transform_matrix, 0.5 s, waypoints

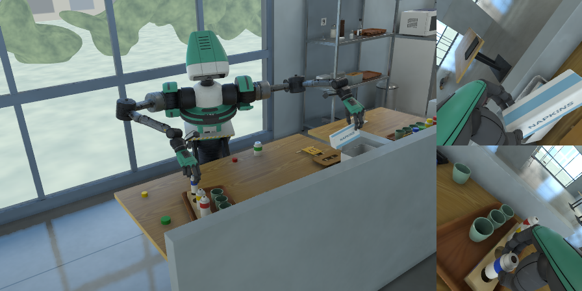R 620 -138 105, 7 3 -100, 90 42 8, 23, tips 15 28 124, 24 66 125, 7 66 125, -10 43 56, -22 42 51. L 443 678 211, -6 18 -98, -97 -23 2, 38, tips 16 -20 124, 24 -73 126, 6 -73 125, -10 -43 56, -22 -42 51. Base. Camera 2165 -190 913, -92 10 -39, 13 99 -6
right matrix: -0.424 0.903 0.073 0.620 0.905 0.423 0.030 -0.138 -0.003 0.079 -0.997 0.105; gripper: 0.023; thumb: 0.015 0.028 0.124; index: 0.024 0.066 0.125; middle: 0.007 0.066 0.125; ring: -0.010 0.043 0.056; little: -0.022 0.042 0.051
left matrix: 0.226 -0.972 -0.063 0.443 -0.955 -0.234 0.181 0.678 -0.190 0.020 -0.982 0.211; gripper: 0.038; thumb: 0.016 -0.020 0.124; index: 0.024 -0.073 0.126; middle: 0.006 -0.073 0.125; ring: -0.010 -0.043 0.056; little: -0.022 -0.042 0.051
base: 0.000 0.000 0.000

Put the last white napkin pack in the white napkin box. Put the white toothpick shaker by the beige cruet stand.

right matrix: -0.424 0.903 0.072 0.620 0.905 0.423 0.031 -0.138 -0.003 0.078 -0.997 0.105; gripper: 0.008; thumb: 0.016 0.040 0.121; index: 0.023 0.060 0.124; middle: 0.006 0.059 0.123; little: -0.021 0.041 0.051
left matrix: 0.405 -0.909 -0.094 0.449 -0.890 -0.416 0.187 0.731 -0.209 0.008 -0.978 0.202; gripper: 0.023; thumb: 0.016 -0.034 0.121; index: 0.023 -0.065 0.123; middle: 0.006 -0.066 0.123; ring: -0.011 -0.044 0.055; little: -0.021 -0.041 0.051
